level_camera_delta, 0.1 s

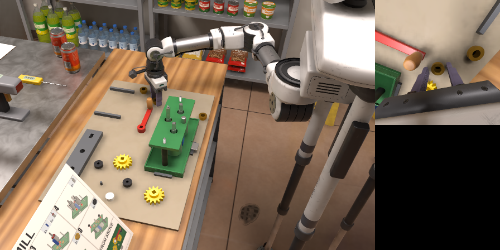R -99 907 1121, 0 100 0, -46 0 89, 44. Base. Camera 938, 2 68 73, 100 -3 0

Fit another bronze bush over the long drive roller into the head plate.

R500500500500500500460
